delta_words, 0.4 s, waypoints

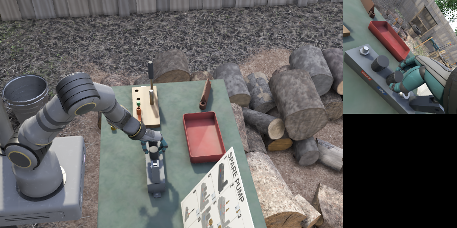R -75 1110 999, -1 100 0, 99 1 15, 34, tips 13 16 105, 20 62 105, 5 62 106. Base. Camera 1194, -1 68 73, 100 1 0

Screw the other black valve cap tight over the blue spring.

R right 1 up 1 ccw 2 close 8t500506500i500496500m501494499 B500500500
